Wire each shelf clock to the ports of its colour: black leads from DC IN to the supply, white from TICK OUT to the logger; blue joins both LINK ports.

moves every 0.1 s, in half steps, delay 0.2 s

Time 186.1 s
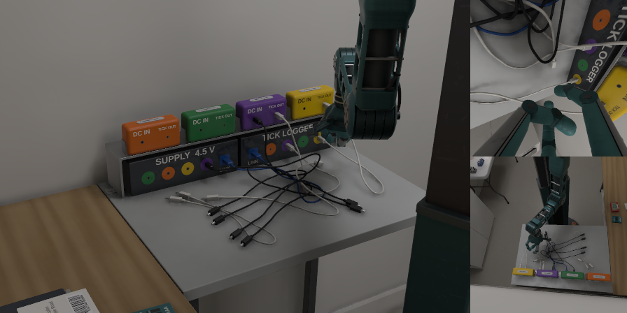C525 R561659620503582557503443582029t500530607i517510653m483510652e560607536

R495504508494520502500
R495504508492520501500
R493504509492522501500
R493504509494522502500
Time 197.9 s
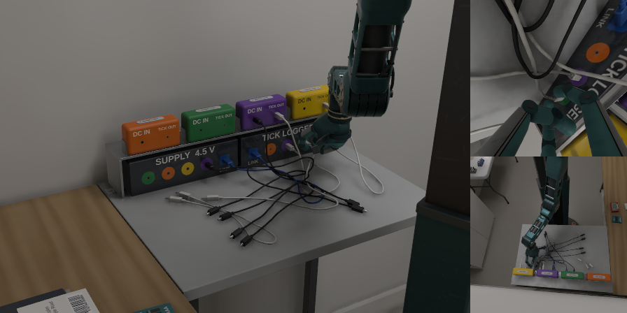C525 R548672640467574558463433564027t500530607i516509652m485509653e560603554

Ri481489486m519489487
Ri480489485m520489485
hold
hold
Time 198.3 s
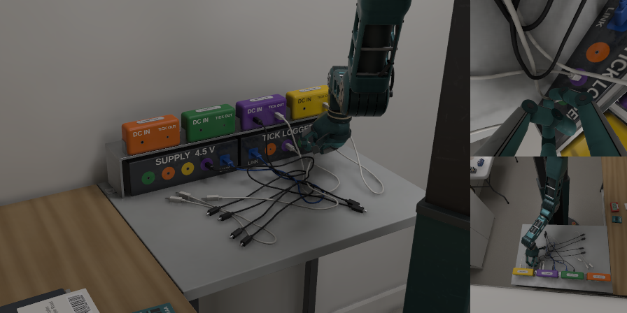C525 R548672640467574558463433564016t500530607i509505650m491505650e560603554

Rt500500499
hold
hold
R502500502
R502500504
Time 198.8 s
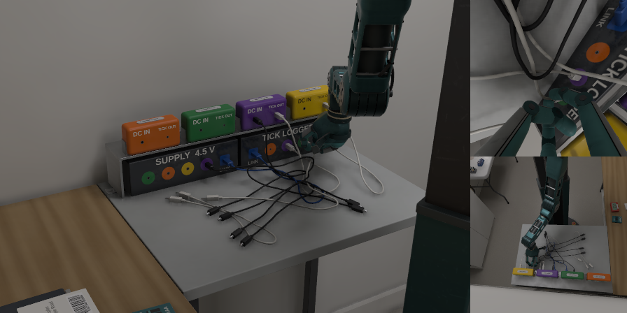C525 R548672640467574558463433564016t500530606i509505650m492505650e560603554

R501498508
R497498510
R493496513
R491496517
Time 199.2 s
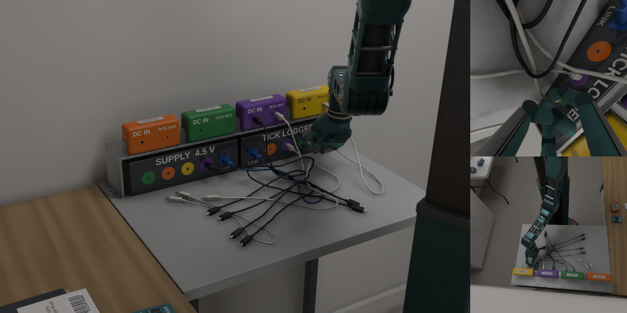C525 R548672641467575558463433565016t500530606i508505649m492505650e560602555

R490496523
R486496527t500500499
R486494527
R488494527
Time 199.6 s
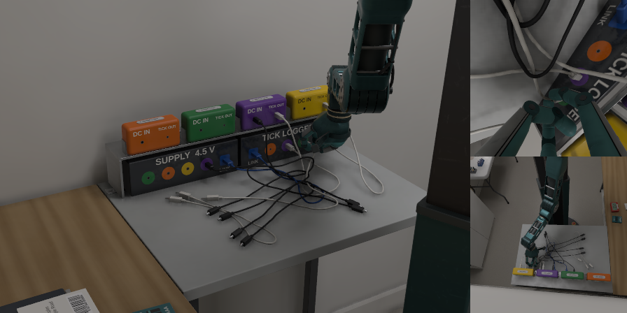C525 R548672641467575557463434565015t500530606i508505649m492505649e560602556

R488494525t500500501
Rt500500502
hold
hold
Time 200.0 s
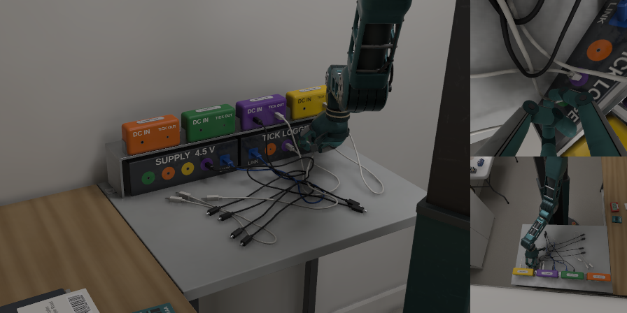C525 R547672642467575557463434565015t500530606i508505649m492504649e560601557

R493492515
R496494506
R500494500
R504496494
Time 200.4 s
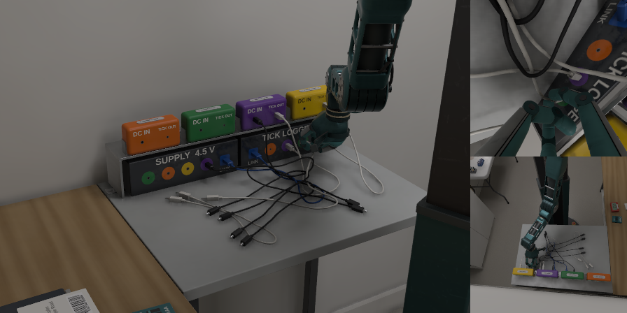C525 R547672642467575557463434565015t500530607i508505649m492505649e560602557

hold
hold
R502496496
hold
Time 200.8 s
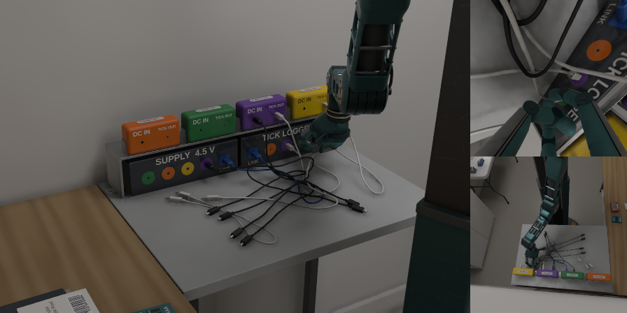C525 R547672642467574558463433564016t500530607i508505649m492505650e560602555

Ri497498496m503498496
Ri510506499m490506499
hold
Ri510506498m490506498
Rt500500499i510506501m491505501
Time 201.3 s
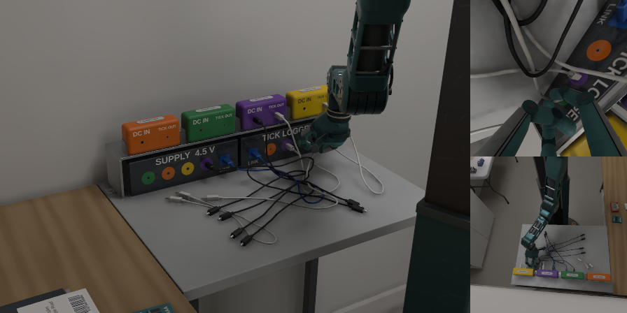C525 R548672642467574558463433564021t500530607i512507648m488507648e560602555

Ri504502503m496502503
Ri500500504m500500504
Ri497498503
Ri497498502
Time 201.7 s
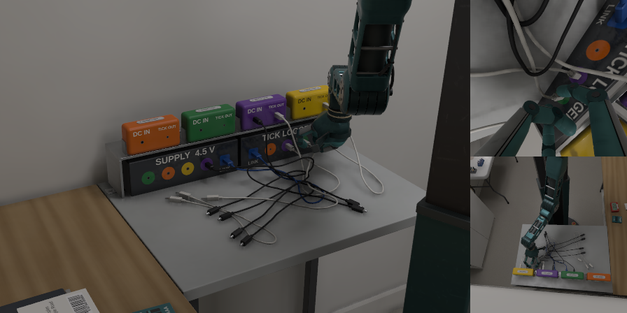C525 R548672641467574558463433564037t500530606i522513650m479512650e560602555

Rt500500501
hold
hold
R509484487
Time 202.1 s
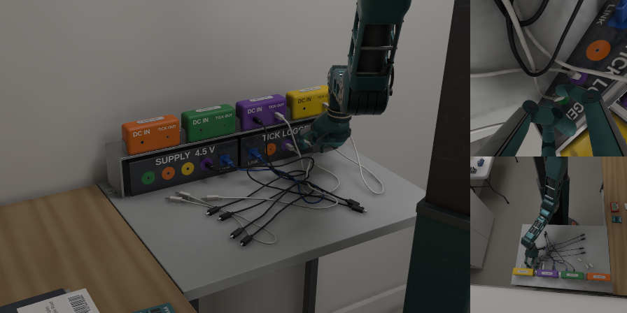C525 R548672641467574558463433564033t500530606i519511652m481511652e560602555

R518466475498502500500
R528452462
R529446456m500500501
R532444442502500502500
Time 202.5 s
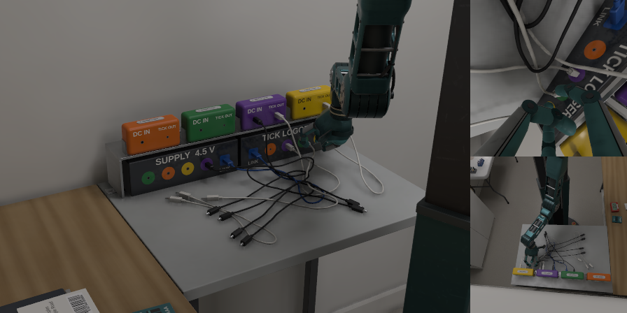C525 R550667638467575558463433565032t500530607i519511652m481511652e561604549

R529442428506500504500
R520444412508498503500
R504450408506496504500
R468466412502492502500
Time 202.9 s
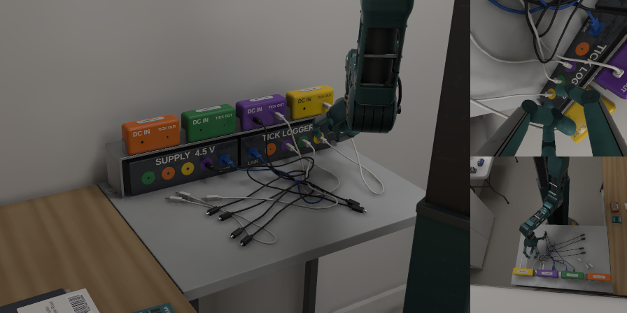C525 R556657627467573559464432564032t500530607i519511652m481511653e561606539

R433486422498488500500
R411500432496486498500
R406504438494486496500
R408504442494486496500
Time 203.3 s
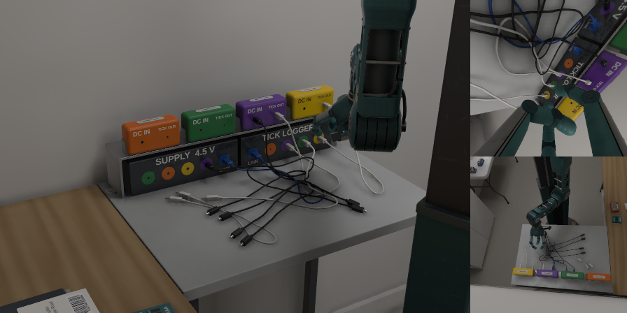C525 R548649607462572558461431561032t500530607i519511652m481511653e560607518

R414504446494488496500
R433506456494490498500
R452504469496492498500
R475502484
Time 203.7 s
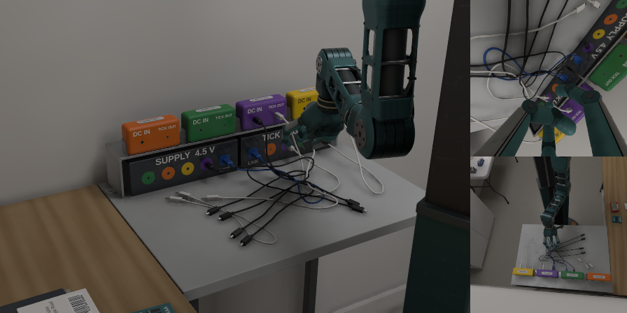C525 R530650595460576552453435560032t500530607i519511652m481511653e564607514

R490500495
hold
hold
hold
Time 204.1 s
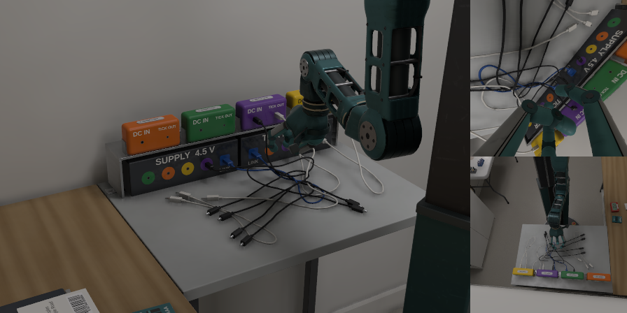C525 R525651592459577550451436559032t500530607i519511652m481511653e565607514

hold
R488506497500490500500
R471512490500478500500
R455520483500464500500
R445524480500456500500
